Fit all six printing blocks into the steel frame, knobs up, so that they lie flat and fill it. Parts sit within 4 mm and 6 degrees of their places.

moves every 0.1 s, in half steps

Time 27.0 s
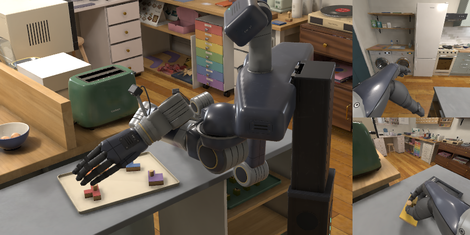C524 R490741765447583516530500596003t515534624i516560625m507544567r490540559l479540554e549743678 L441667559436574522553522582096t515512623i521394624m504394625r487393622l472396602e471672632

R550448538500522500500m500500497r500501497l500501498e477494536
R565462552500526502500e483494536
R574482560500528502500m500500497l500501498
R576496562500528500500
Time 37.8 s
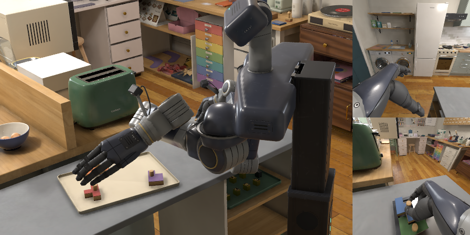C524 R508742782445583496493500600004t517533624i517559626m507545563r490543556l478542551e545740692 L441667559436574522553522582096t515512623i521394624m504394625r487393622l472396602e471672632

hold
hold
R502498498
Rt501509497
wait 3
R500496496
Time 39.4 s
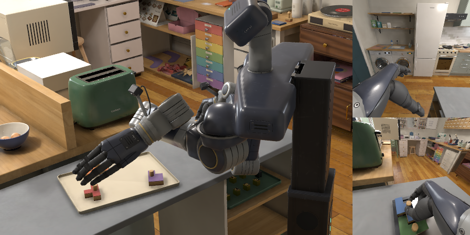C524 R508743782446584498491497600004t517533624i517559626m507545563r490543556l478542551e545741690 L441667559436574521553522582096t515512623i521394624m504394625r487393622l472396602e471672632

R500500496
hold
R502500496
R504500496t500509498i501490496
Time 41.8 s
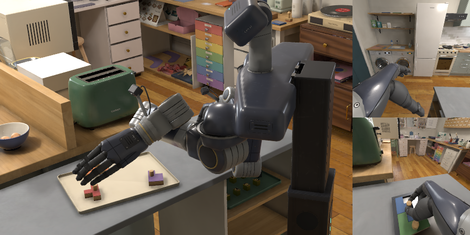C524 R508748781446584498491497600004t516533624i516559626m507545563r490543556l478542551e546741687 L441667559436574521553522582096t515512623i521394624m504394625r487393622l472396602e471672632

Rt500498500i500501500
R502496498t500497500i500502499
R502480498t500496500i500503500
R497462494t500492500i500509500m500500502r500499502l500499501
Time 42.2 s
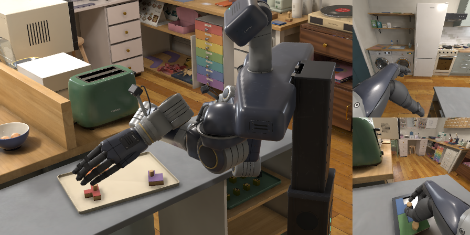C524 R508745781446584498491497600009t516529624i516562625m507545563r490543556l478542551e546741688 L441667559436574521553522582096t515512623i521394624m504394625r487393622l472396602e471672632

R482446474500506498500i500510500m500500504r500500504l501498505
R461438449500514498500i499507500m500499504r500499504l500499503
R444456429500516498500m499500506r500498506l501498505
R434480415500516498500t499499500m499500506r500498505l500500503
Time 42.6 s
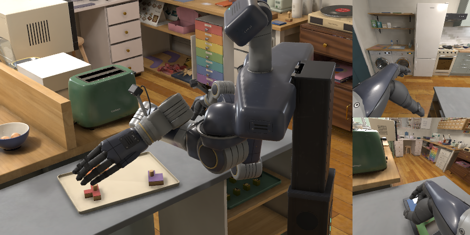C524 R499735770447585503501497600019t516523624i515571625m506544569r490541562l478540556e546742685 L441667559436574521553522582096t515512623i521394624m504394625r487393622l472396602e471672632

R430492412500518498500m500500506r500500503l500500503
R430496412498518498500m500500502r500500502l500500502
R430500414498518498500m500500502r500500502
R430500414498518498500
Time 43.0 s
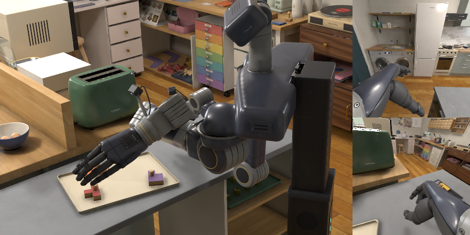C524 R483735751450586510515497599020t515523624i515571625m506544573r490541565l478540558e549743678 L441667559436574521553522582096t515512623i521394624m504394625r487393622l472396602e471672632

R430498414498518498500l500500501
R428498414498518498500m500500501
R428500414498516498500e460494522
R430498414498516498500l501499501e448490523
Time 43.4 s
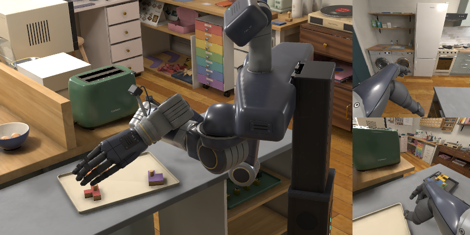C524 R468735732452587516528498596020t515523624i515571625m506544574r490541566l478540559e544742680 L441667559436574521553522582096t515512623i521394624m504394625r487393622l472396602e471672632

R432498414498518498500
R430498412498518498500
R428498414498518498500
R428498414498516498500
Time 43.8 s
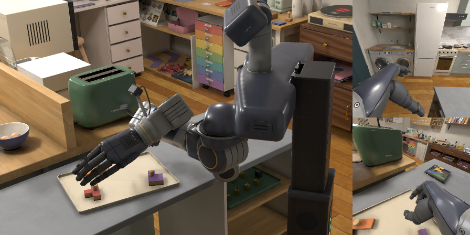C524 R452735713456587521541498591020t515523624i515571625m506544574r490541566l479539560e528738682 L441667559436574521553522582096t515512623i521394624m504394625r487393622l472396602e471672632

R430498414498516498500
R430498416496518498500e419460447
R430498416496518498500e425454418
R430500412496516498500e432446414
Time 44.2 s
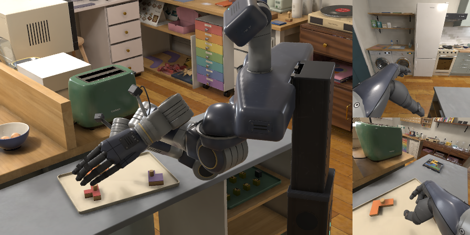C524 R436735695461589525553499585020t515523624i515571625m506544574r490541566l479539560e511729671 L441667559436574521553522582096t515512623i521394624m504394625r487393622l472396602e471672632

R430500412498516498500e433434428
R432502416498516498500
R439508427498514500500
R453514442498512500500
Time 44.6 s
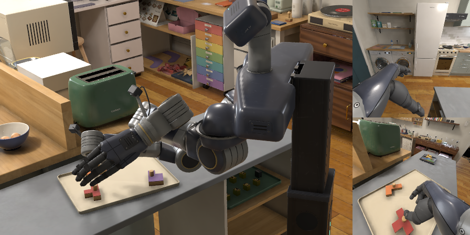C524 R422736677465589529563499578020t515523624i515571625m506544574r490541566l479539560e497713657 L441667559436574522553522582096t515512623i521394624m504394625r487393622l472396602e471672632

R471520462
R486520479498502500500
R495516492
R500510500
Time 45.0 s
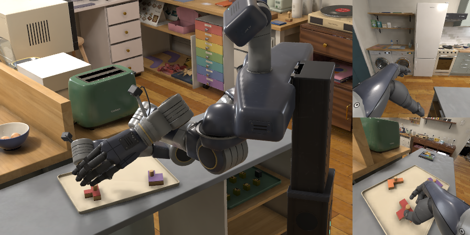C524 R418740673466589530565499576020t515523624i515571625m506544574r490541566l479539560e493705653 L441667559436574522553522582096t515512623i521394624m504394625r487393622l472396602e471672632

hold
hold
hold
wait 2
R504498504
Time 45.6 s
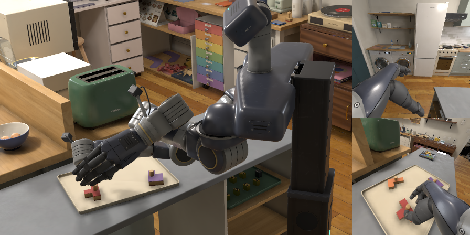C524 R419740673466589529565500576020t515523624i515571625m506544574r490541566l479539560e493706654 L441667559436574522553522582096t515512623i521394624m504394625r487393622l472396602e471672632

hold
hold
hold
R504512502t500505500i500495500
R504522504
